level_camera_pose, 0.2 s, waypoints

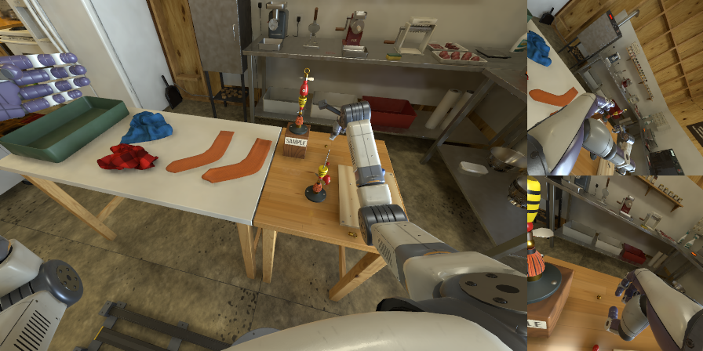R 287 463 671, -11 96 24, 48 -16 86, 11, tips 17 28 106, 18 65 107, 7 44 74, -10 40 66, -21 39 60. L -293 87 283, 97 -7 23, 22 -20 -96, 96, tips 15 12 123, 21 -106 124, 4 -106 125, -13 -107 122, -28 -104 102. Camera 1387, 0 73 69, 100 0 0
R572616418489596524548484586011t500500500i500500500m500500500r500500500l500500500 L427522321597493523522480404096t500500500i500500500m500500500r500500500l500500500

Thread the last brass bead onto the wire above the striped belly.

R575627427474592529560492580011t500500499i500499500r500500501l500500499 L427522321597493524522480404096
